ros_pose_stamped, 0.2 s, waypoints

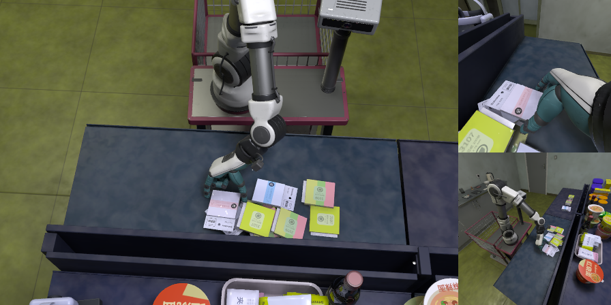R 703 -128 22, 47 4 -88, -17 -98 -13, 60, tips 15 -4 124, 16 98 125, 6 43 74, -10 40 66. Camera 1246 -87 1306, -46 -2 -89, -2 100 -2
pose: {position: {x: 0.7029, y: -0.1277, z: 0.0225}, orientation: {x: -0.965, y: 0.098, z: -0.238, w: 0.045}}
gripper: {position: 0.0598}
thumb: {thumb_x: 0.0151, thumb_y: -0.0043, thumb_z: 0.1244}
index: {index_x: 0.0155, index_y: 0.0977, index_z: 0.1253}
middle: {middle_x: 0.0060, middle_y: 0.0434, middle_z: 0.0744}
ring: {ring_x: -0.0100, ring_y: 0.0402, ring_z: 0.0663}

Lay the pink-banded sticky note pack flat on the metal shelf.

pose: {position: {x: 0.7028, y: -0.1280, z: 0.0225}, orientation: {x: -0.966, y: 0.102, z: -0.236, w: 0.043}}
gripper: {position: 0.0540}
thumb: {thumb_x: 0.0151, thumb_y: 0.0009, thumb_z: 0.1250}
index: {index_x: 0.0155, index_y: 0.0919, index_z: 0.1259}
middle: {middle_x: 0.0060, middle_y: 0.0434, middle_z: 0.0735}
ring: {ring_x: -0.0100, ring_y: 0.0402, ring_z: 0.0653}
